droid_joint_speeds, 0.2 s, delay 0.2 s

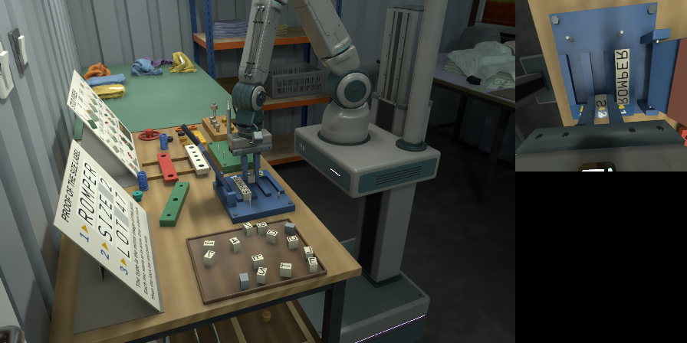R joints 14 25 26 136 -26 24 -53, 400 55 52, 0 0 -100, 100 -5 0, 21. Torso joints 479. Base. Camera 760 981 569, -34 -82 -46, -92 39 -1

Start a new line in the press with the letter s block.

[0.00, 0.00, 0.00, 0.00, 0.00, 0.00, 0.00, 1.00, 0.000, 0.000, 0.000, 0.00]
